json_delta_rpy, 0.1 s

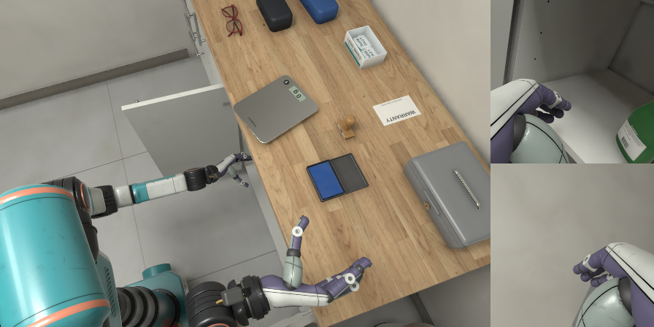R 540 -104 1259, 79 61 8, 61 -78 -14, 93, tips 15 -10 122, 21 103 119, 4 105 123, -13 105 119, -28 101 98. L 537 339 609, 73 -42 -53, -50 -87 0, 93, tips 15 11 122, 21 -103 119, 4 -105 123, -12 -106 119, -29 -102 98. Camera 385 -170 1807, 11 41 -91, 95 -32 -3

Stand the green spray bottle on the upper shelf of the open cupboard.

{"done": true}
